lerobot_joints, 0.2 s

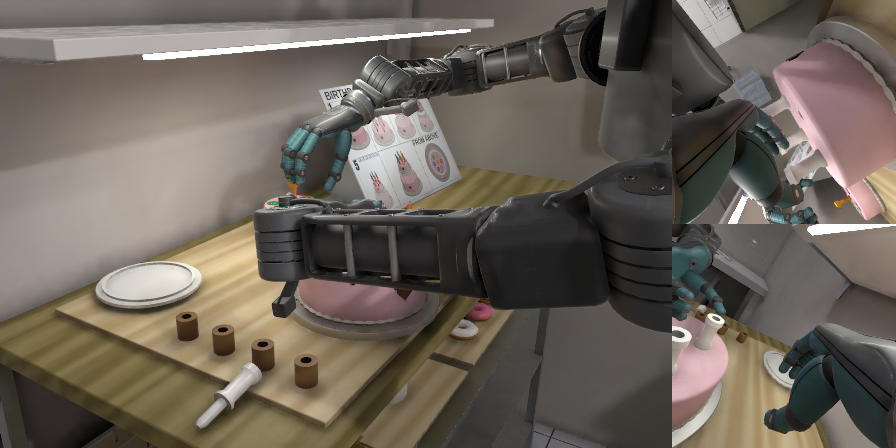R joints 64 58 -72 122 -131 41 -146, 534 -100 1017, 26 23 -94, 73 60 35, 50, tips 15 15 125, 21 79 126, 4 80 125, -12 80 122. L joints 68 51 -86 90 -21 68 -7, 496 74 1002, 31 -93 -18, 95 30 8, 49, tips 15 -15 125, 21 -79 126, 4 -79 125, -13 -79 121. Torso joints 356. Base. Camera 467 855 1288, 3 -94 -34, -100 -3 0
{"right_j1.pos": 64.2, "right_j2.pos": 58.4, "right_j3.pos": -72.3, "right_j4.pos": 121.6, "right_j5.pos": -131.0, "right_j6.pos": 40.9, "right_j7.pos": -146.4, "right_grip.pos": 52, "right_thumb_x.pos": 14.9, "right_thumb_y.pos": 14.6, "right_thumb_z.pos": 124.6, "right_index_x.pos": 21.0, "right_index_y.pos": 79.0, "right_index_z.pos": 125.6, "right_middle_x.pos": 4.0, "right_middle_y.pos": 79.9, "right_middle_z.pos": 125.4, "right_ring_x.pos": -12.4, "right_ring_y.pos": 80.2, "right_ring_z.pos": 121.7, "left_j1.pos": 68.0, "left_j2.pos": 50.7, "left_j3.pos": -85.8, "left_j4.pos": 89.6, "left_j5.pos": -20.6, "left_j6.pos": 67.6, "left_j7.pos": -7.1, "left_grip.pos": 51, "left_thumb_x.pos": 15.0, "left_thumb_y.pos": -14.7, "left_thumb_z.pos": 124.7, "left_index_x.pos": 21.1, "left_index_y.pos": -78.9, "left_index_z.pos": 125.6, "left_middle_x.pos": 3.9, "left_middle_y.pos": -78.9, "left_middle_z.pos": 125.4, "left_ring_x.pos": -12.8, "left_ring_y.pos": -79.3, "left_ring_z.pos": 121.5, "t1.pos": 355.9, "forward.pos": 0.0, "left.pos": 0.0, "turn_left.pos": 0.0}

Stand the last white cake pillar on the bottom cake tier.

{"right_j1.pos": 64.2, "right_j2.pos": 58.5, "right_j3.pos": -72.3, "right_j4.pos": 121.6, "right_j5.pos": -130.9, "right_j6.pos": 40.9, "right_j7.pos": -146.5, "right_grip.pos": 52, "right_thumb_x.pos": 14.6, "right_thumb_y.pos": 14.5, "right_thumb_z.pos": 125.0, "right_index_x.pos": 21.0, "right_index_y.pos": 79.2, "right_index_z.pos": 125.7, "right_middle_x.pos": 4.0, "right_middle_y.pos": 79.2, "right_middle_z.pos": 124.9, "right_ring_x.pos": -12.5, "right_ring_y.pos": 80.2, "right_ring_z.pos": 121.7, "left_j1.pos": 75.2, "left_j2.pos": 49.8, "left_j3.pos": -90.2, "left_j4.pos": 85.3, "left_j5.pos": -25.9, "left_j6.pos": 74.7, "left_j7.pos": -2.6, "left_grip.pos": 51, "left_thumb_x.pos": 14.8, "left_thumb_y.pos": -14.8, "left_thumb_z.pos": 124.8, "left_index_x.pos": 21.1, "left_index_y.pos": -78.6, "left_index_z.pos": 125.7, "left_middle_x.pos": 3.8, "left_middle_y.pos": -79.7, "left_middle_z.pos": 125.5, "left_ring_x.pos": -13.0, "left_ring_y.pos": -79.7, "left_ring_z.pos": 121.6, "t1.pos": 355.4, "forward.pos": 0.0, "left.pos": 0.0, "turn_left.pos": 0.0}
